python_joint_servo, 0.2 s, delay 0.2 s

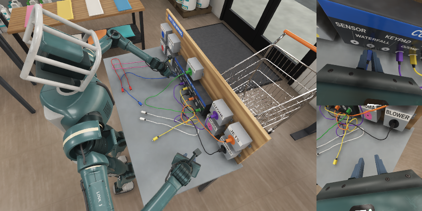R joints 112 93 -123 120 -85 42 -19, 428 -335 999, 50 41 -76, 64 -77 0, 32. L joints 81 50 -107 91 -143 41 73, 621 284 909, 70 0 -71, 0 -100 0, 14. Torso joints 443. Base. Camera 188 -544 1824, 20 54 -82, 94 -34 1
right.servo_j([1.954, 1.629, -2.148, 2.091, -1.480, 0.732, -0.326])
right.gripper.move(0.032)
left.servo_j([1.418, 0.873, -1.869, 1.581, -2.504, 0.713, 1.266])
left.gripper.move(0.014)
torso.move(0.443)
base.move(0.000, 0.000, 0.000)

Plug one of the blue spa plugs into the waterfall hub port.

right.servo_j([1.953, 1.625, -2.149, 2.088, -1.478, 0.731, -0.325])
left.servo_j([1.408, 0.842, -1.859, 1.524, -2.500, 0.690, 1.258])
left.gripper.move(0.000)
